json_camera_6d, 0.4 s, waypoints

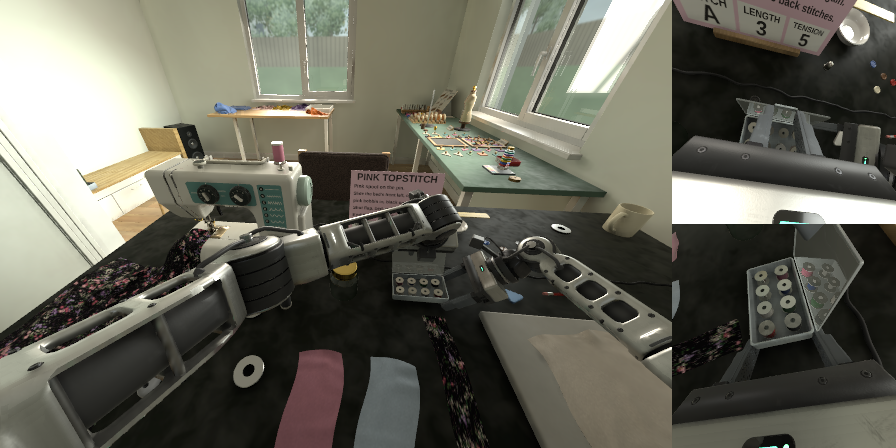R 274 171 566, -67 52 53, 20 -56 80, 74. L 208 67 558, 21 37 90, 97 1 -23, 29. Base. Head 6 34. Camera 477, 0 -82 -57
{"right": {"position": [0.274, 0.171, 0.566], "rotation": [-0.718, -0.644, -0.264, 0.205, -0.558, 0.804], "gripper": 0.074}, "left": {"position": [0.208, 0.067, 0.558], "rotation": [0.096, -0.928, 0.360, 0.974, 0.013, -0.228], "gripper": 0.029}, "base": [0.000, 0.000, 0.000], "head": [0.100, 0.601]}

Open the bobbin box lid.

{"right": {"position": [0.273, 0.171, 0.565], "rotation": [-0.719, -0.641, -0.269, 0.196, -0.559, 0.806], "gripper": 0.095}, "left": {"position": [0.208, 0.067, 0.558], "rotation": [0.094, -0.932, 0.351, 0.973, 0.012, -0.229], "gripper": 0.019}, "base": [0.000, 0.000, 0.000], "head": [0.100, 0.599]}
